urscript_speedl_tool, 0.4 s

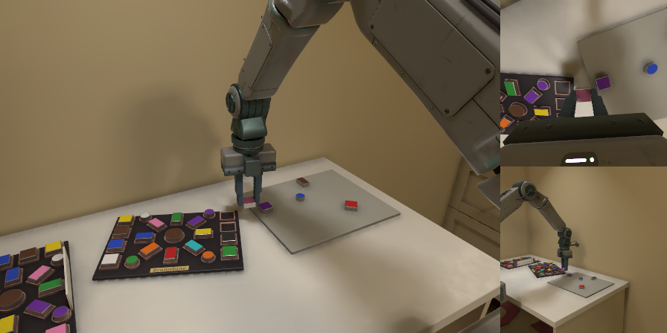R -7 416 675, -1 100 -1, 97 1 24, 27. Base. Camera 469, 0 45 89, 100 1 0

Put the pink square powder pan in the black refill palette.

speedl(in_tool([0.008, -0.101, 0.020, -0.01, 0.00, 0.31]), a=5)
rq_move(203)
set_base([0.000, 0.000, 0.000])
